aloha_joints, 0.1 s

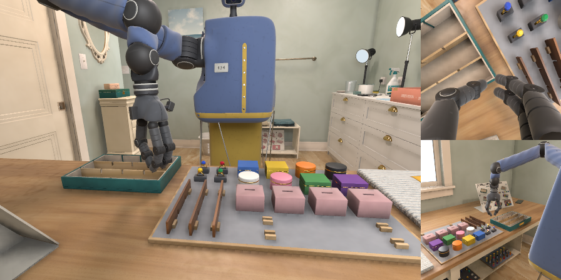R joints 113 37 -119 114 -68 10 108, 698 -181 849, 0 2 -100, 55 84 2, 14, tips 0 -19 177, 15 17 178, -15 17 178. Torso joints 586. Base. Camera 1246 64 1059, -95 -16 -26, -15 99 -2
[1.965, 0.642, -2.084, 1.996, -1.182, 0.173, 1.887, 0.09, 0.000, -0.019, 0.177, 0.015, 0.017, 0.178, -0.015, 0.017, 0.178, 0.586, 0.000, 0.000, 0.000]

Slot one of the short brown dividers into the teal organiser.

[1.958, 0.548, -2.088, 1.910, -1.162, 0.200, 1.654, 0.09, 0.000, -0.019, 0.177, 0.015, 0.017, 0.178, -0.015, 0.017, 0.178, 0.586, 0.000, 0.000, 0.000]
